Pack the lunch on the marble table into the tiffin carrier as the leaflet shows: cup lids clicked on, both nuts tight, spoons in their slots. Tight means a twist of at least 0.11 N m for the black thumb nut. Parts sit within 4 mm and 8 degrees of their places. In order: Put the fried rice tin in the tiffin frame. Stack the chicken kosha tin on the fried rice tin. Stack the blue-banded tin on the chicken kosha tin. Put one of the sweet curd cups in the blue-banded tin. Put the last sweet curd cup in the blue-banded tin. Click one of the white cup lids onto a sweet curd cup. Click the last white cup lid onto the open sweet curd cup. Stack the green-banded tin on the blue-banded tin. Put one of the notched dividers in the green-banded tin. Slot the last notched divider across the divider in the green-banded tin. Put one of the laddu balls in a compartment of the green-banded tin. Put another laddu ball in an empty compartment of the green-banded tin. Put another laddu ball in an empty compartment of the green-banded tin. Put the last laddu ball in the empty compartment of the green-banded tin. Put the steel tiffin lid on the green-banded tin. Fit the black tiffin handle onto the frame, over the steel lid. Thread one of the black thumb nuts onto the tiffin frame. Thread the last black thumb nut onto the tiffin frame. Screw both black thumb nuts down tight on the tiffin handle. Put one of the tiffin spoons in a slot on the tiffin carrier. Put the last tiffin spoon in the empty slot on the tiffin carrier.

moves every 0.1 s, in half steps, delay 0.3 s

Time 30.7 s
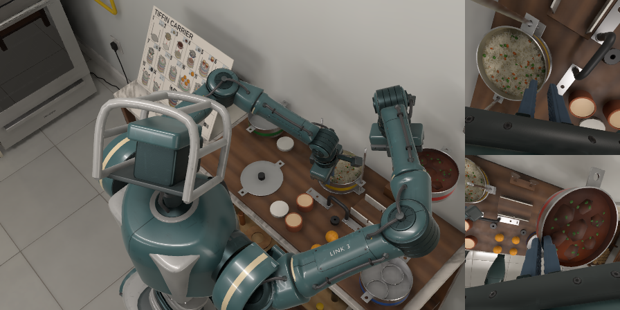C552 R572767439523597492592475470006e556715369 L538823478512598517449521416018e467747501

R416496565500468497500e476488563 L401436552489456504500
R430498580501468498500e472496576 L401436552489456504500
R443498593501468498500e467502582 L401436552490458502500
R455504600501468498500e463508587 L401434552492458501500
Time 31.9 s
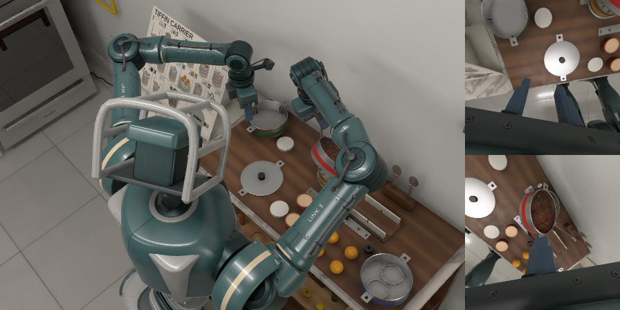C552 R534777482524597507592475531000e541719406 L481782509502600501531500405040e406730521

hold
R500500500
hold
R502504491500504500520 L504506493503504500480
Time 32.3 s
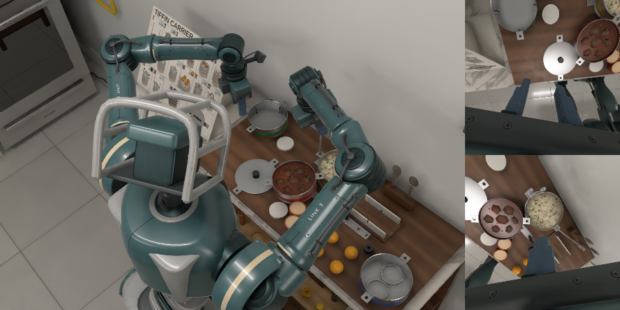C552 R534783484524597507592475530000e541722408 L478780511502600500535499406040e403731520

R509512474500514503500 L514520478506514500500
R517524449500526506500 L525538458510526501500
R526538423499540510500 L540558437517538501500
R531548404499550510500e547506435 L547570422523546501500
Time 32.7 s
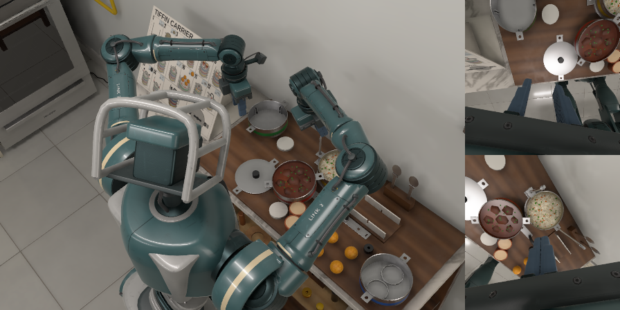C552 R535784482524597507593475528004e542722407 L478781510502600501533500406031e403731520

R534550395498554512500e546506426 L552576416524550499500e602498494
R531548395498554512500e544510422 L552576416523550498500e608500486
R531550395498554512500e541514417 L554576414522550495500
R532552396501556511500 L555576413522552492500
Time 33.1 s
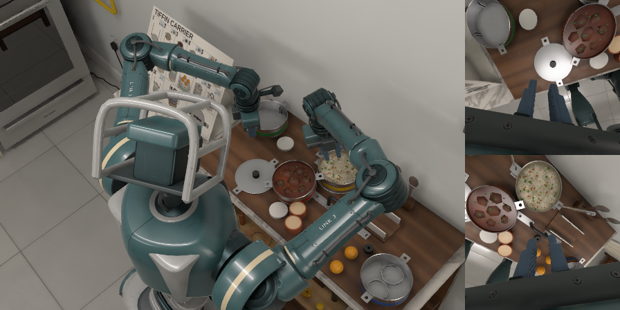C552 R540792465520598500598480499020e550723397 L487793496503599514506514401020e416731521

R534550398504556511500 L555574416522552490500
R532552396505556510500 L549570426519544490500
R532552396506554508500 L533560449511530493500
R533550399506554508500e511528391 L516544474505514497500
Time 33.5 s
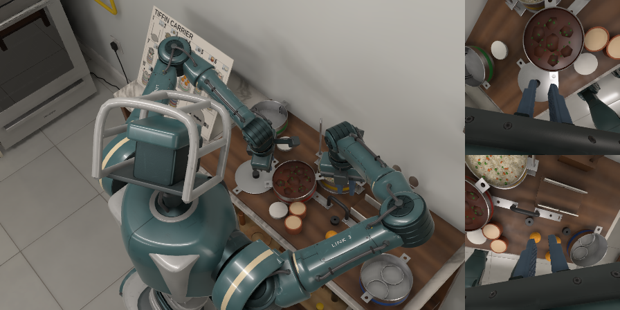C552 R546803443510599495591489460020e558726379 L498810478514595528471531409020e440733516

R531548404505554510500e502528392 L506524492
R528546417504546508500e497534411 L501508498501502498500
R518546445502530504500e499544436
R508538472502514501500e500536469
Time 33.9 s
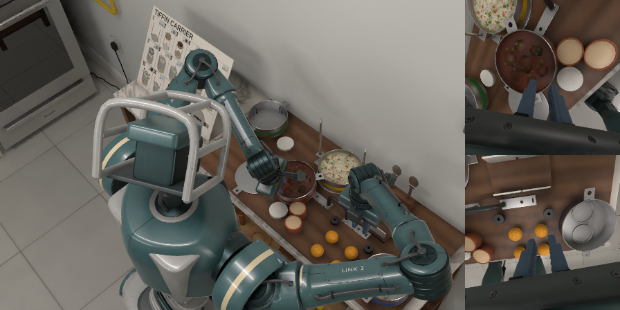C552 R553814422502600497569496427020e563732356 L504821469523592532456539419020e455740510

R503522490e500518487
hold
hold
hold
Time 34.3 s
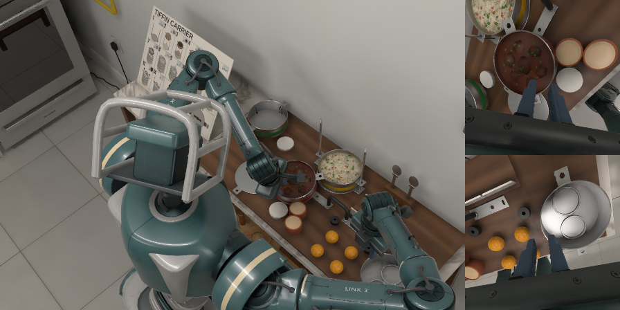C552 R556822411499600499553500415020e562740342 L504821469524592532456539420020e456740509

hold
hold
R500500503 L500500503
hold
R500500503500502500500
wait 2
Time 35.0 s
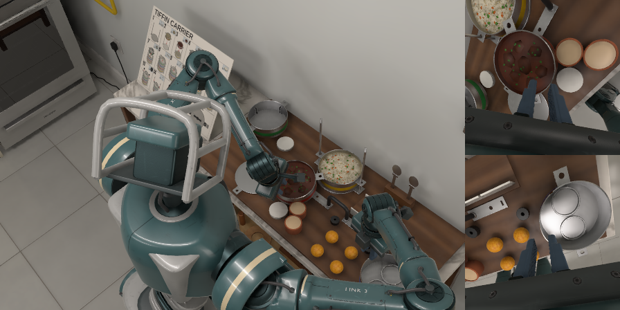C552 R556822411499600499554500416020e562741342 L504821469524592532456539419020e456740509

L504520495499500502500
L509540489500500503500
L509548489e528528482
L506544492502500501500
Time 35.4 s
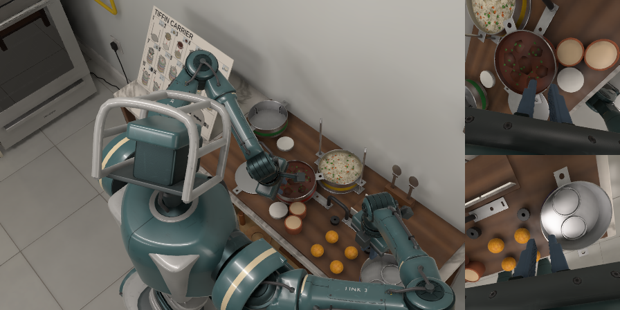C552 R556822412499600499553500415020e563740342 L504821469524592532456539419020e456740510

L504538498
L502532501500500500480
L502518501
L500506500
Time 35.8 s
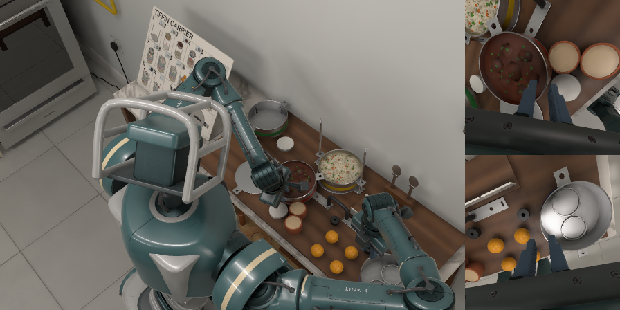C552 R556823412499600499553500415020e562741342 L506830467522592532455539420020e460745507

hold
hold
hold
hold
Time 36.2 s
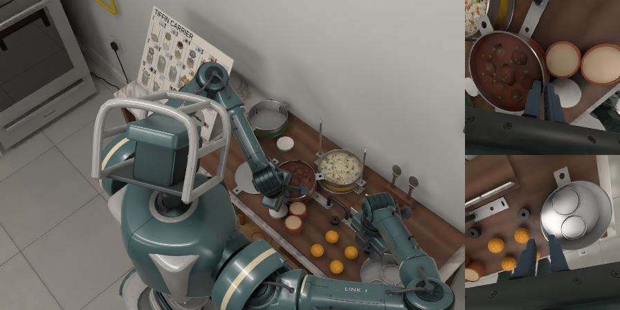C552 R556822412499600499553500415020e562741342 L506834468522592533456540420007e461748506

hold
L500494500
L499480502499500502500
L500464503497500503500
L503454503496500502500
L503450503493502505500
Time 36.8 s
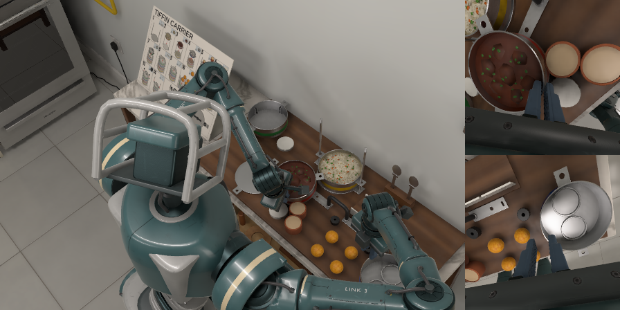C552 R556823412499600499553500415020e562741342 L506834468522592532455538419007e461748507

L502448504491502508500
L502454504491500508500
L502464504493500505500e487474502
L502478501e496482499
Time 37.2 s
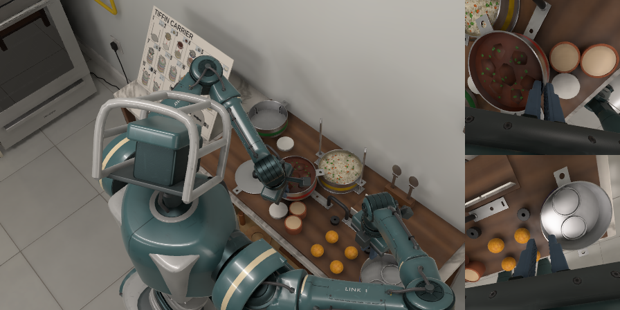C552 R556822412499600499553500415020e562741342 L506826468518595527453532418007e457743509

L502490501
hold
hold
hold
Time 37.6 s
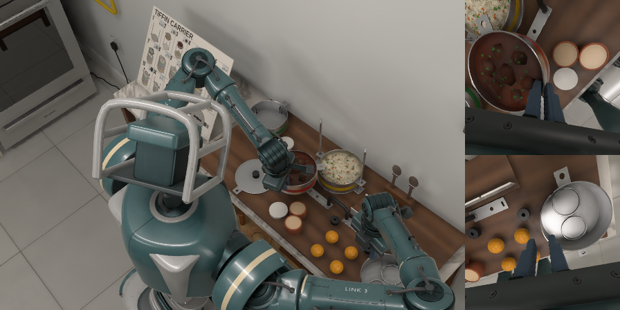C552 R556823412499600499553500415020e562741342 L506819469514597521452525416006e454739510

hold
L500480500
L500460500504500498500
L500434500
L501416498
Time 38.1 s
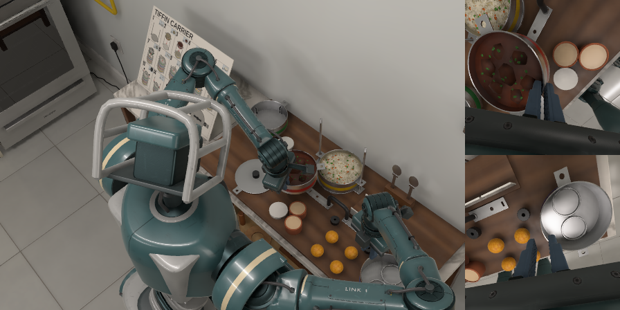C552 R556823412499600499553500415020e562741342 L506819469514597521452525416006e454739510

L503406500
L502402501e480444493
L502400501503498500500e481446492
L503398500e482450490
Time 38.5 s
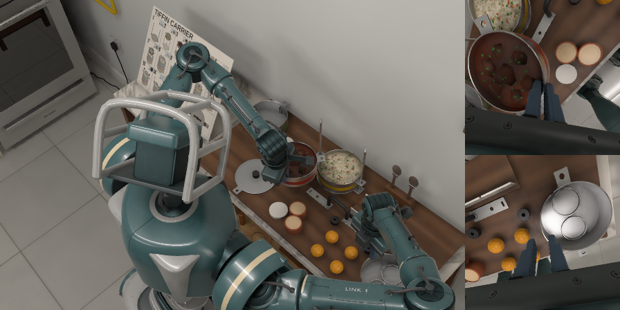C552 R556823412499600499553500415020e562741342 L506807468514597521452526416006e451733510

L510402501e486456488
L525412505e494462485
L552442510e518480479
L580472517504502498500e540496474
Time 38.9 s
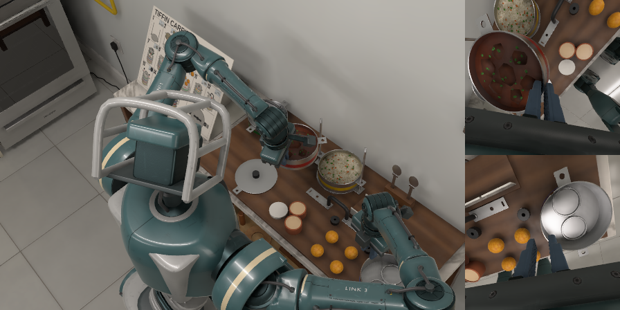C552 R556822412499600499553500415020e563740342 L506786468514597522452525416006e447723509

L594492522e551506470
L597498522e555510465
L596502523e558516462
L591508522e555520463
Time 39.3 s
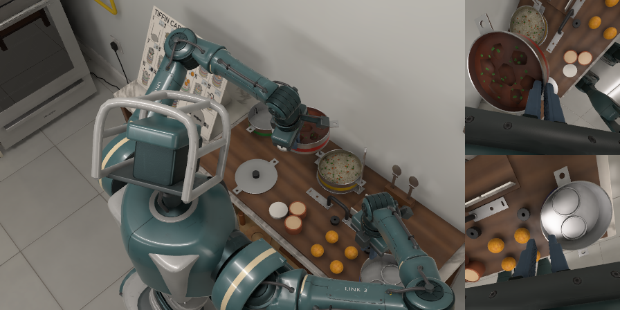C552 R556822412499600499553500415020e563741342 L516774470514597522452526416006e451718505

L565532516505502497500e542526475
L535554508e526530491
L513556503503500497500e513526500
L504542501e506518502
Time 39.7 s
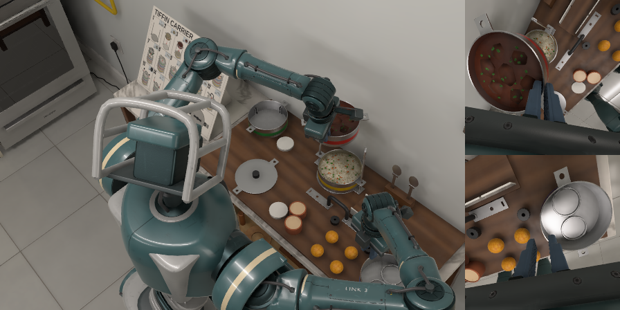C552 R556823412499600499553500415020e563741342 L536775475514597522451526416006e463722497

L500522500e502506501
hold
hold
hold
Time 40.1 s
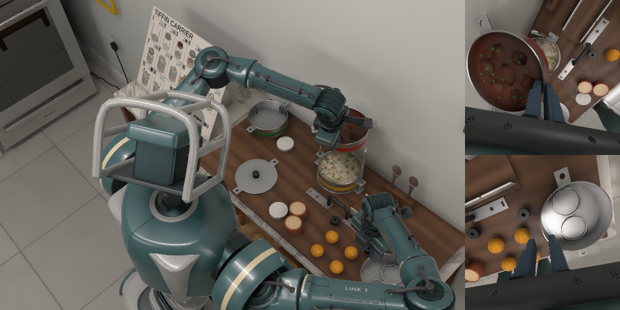C552 R556823412499600499553500415020e563741342 L541785476515596522451527417006e466728496

hold
R504518501500498500500 L495496506501516498500
R507538504 L487498512501532498500
R507546504 L480500520500544500500
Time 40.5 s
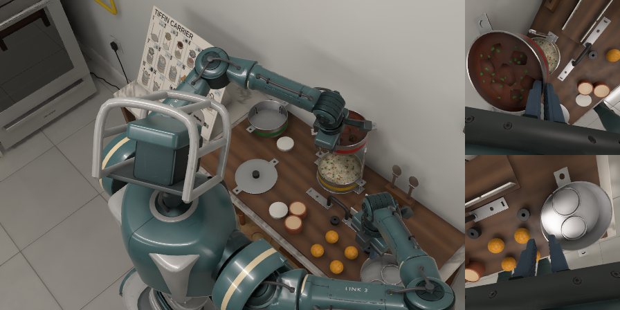C552 R556823412499600499553500415020e563741342 L541786476515596522451527417006e466728497

R506542502 L478500520502552501500
R503536503 L478498523502556501500
R502530501500500500480 L482498524500556500500e459510533
R500516500 L484500528500556500500e461512530
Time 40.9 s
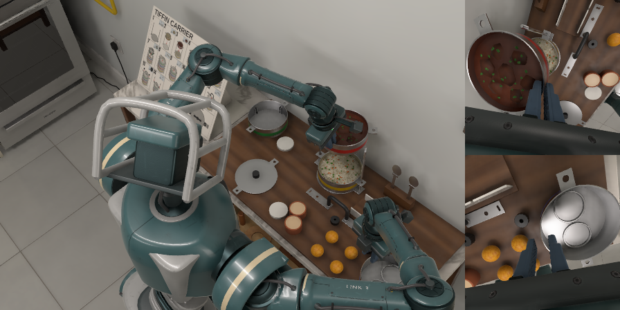C552 R557830412499600499554499416020e563743344 L538787479520597517432526431006e462729501

L487502528500556500500e464514527
R500500500 L490504521500544500500e476514519
L494508513500528497500e484512513
Le492506506
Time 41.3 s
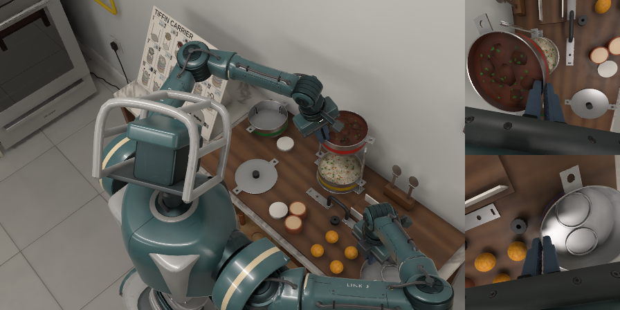C552 R558835412499600499554499416003e564746346 L534788484524597508410525465006e454732509

L499500504501504498500
hold
L501496498500500497500
hold
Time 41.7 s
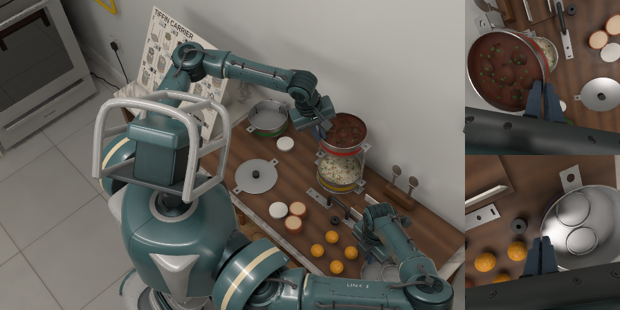C552 R558835412499600499554499416002e564746346 L533789487525597503405525481006e450735512

L500500497
L500504497
L501506498
L501506498
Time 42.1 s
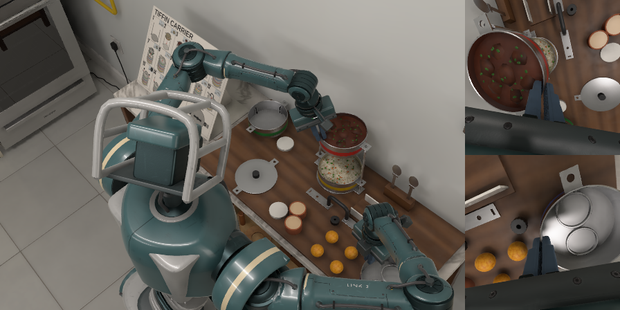C552 R558835412499600499554499416002e564746346 L533789487525597503405525482006e450735512

hold
hold
L500496500
hold
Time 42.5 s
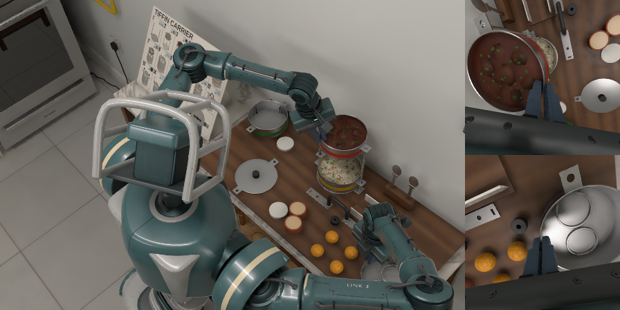C552 R558835412499600499554499416002e564746346 L533791486525597503405525481006e450736512

L500500500
L500514500500502497500
L499532502
L499552502
L500568500e506528502
L498578499e506534502
